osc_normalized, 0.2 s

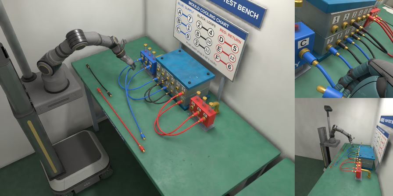R 533 -78 119, 33 20 -92, 18 -97 -14, 11, tips 14 27 104, 20 51 106, 5 50 105. Base. Camera -95 -1242 1190, 37 58 -72, 84 -54 0

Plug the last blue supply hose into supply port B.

[0.123, 0.021, 0.006, 0.044, 0.004, -0.191, 1.00, 0.000, 0.000, 0.000, 0.000, 0.000, 0.000, 0.000, 0.000, 0.000, 0.000, 0.000, 0.000]
